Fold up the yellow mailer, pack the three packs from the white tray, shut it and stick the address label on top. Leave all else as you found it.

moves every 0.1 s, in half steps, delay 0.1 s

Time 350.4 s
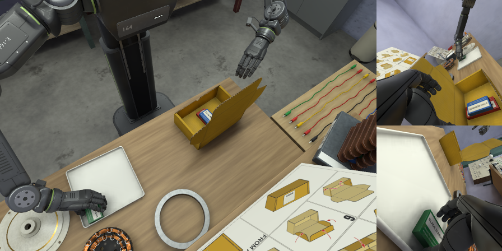C561 R435690273526591467589492545056t512505604i518573605m503574605r490574602l477572593e380609329 L558641382480593469550537578062t513498604i517424605m504423605r490423602l477422590e577592485

Rt501500500
hold
hold
Rt502505500i500495500m500495500r500495500l499499499
R497500500l499499499
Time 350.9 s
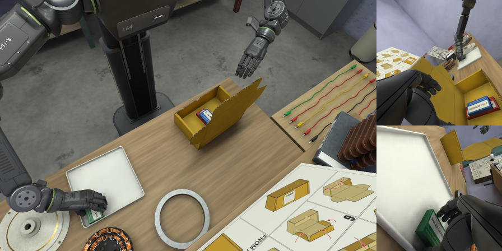C561 R435691273525591466589492545055t511506604i518573605m503574605r490574602l477572593e380609329 L558641382480593469550537578062t513498604i517424605m504423605r490423602l477422590e577592485

Rt501506500i500495500m500495500r500495500l499499499
Rt501505500i500495500m500495500r500495500l500501499
Rt501505500i500495500m500495500r500495500l500502498
Rt502505500i500495500m500495500r500495500l499504498
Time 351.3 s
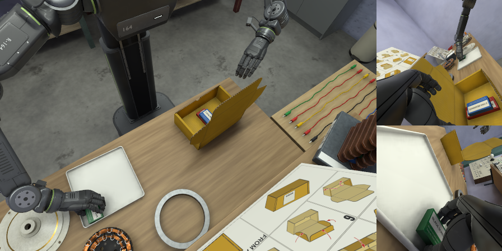C561 R435691273525591466589492545045t511510604i517567605m503567605r490568602l478568594e380609329 L558641382480593469550537578062t513498604i517424605m504423605r490423602l477422590e577592485

Rt502500500i500495500m500499500r500495500l499507498
Rt502505500i500498500m500499499r500495500l499503499
Rt502514499i500495499m501497499
Rt503522497i500492499m501495499
